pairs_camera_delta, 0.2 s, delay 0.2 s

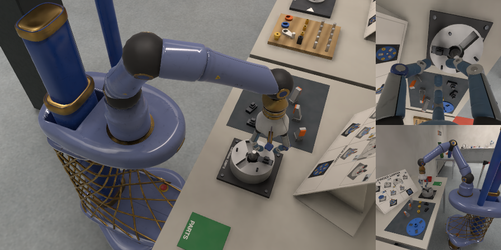R 239 59 1028, 10 63 77, -71 -50 49, 34, tips 0 -25 146, 21 13 147, -22 12 146. Base. Camera 1817, -2 -62 -78

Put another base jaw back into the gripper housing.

position x=+0 y=-36 z=+24 rotation rx=+4.7 ry=+29.0 rz=+37.9 grip=+1 thumb thumb_x=+0 thumb_y=+0 thumb_z=+0 index index_x=+0 index_y=+0 index_z=+0 middle middle_x=+0 middle_y=+0 middle_z=+0 | base forward=+0 left=+0 turn_left=+0.0
